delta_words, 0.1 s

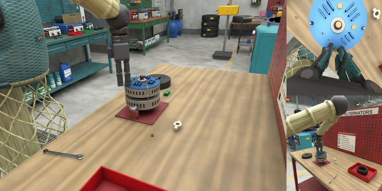R -86 274 734, 1 100 -1, 12 -1 -99, 17. Camera 424, -2 42 91, 100 4 0

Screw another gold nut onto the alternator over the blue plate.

R right 1 down 2 near 5 ccw 26 open 1
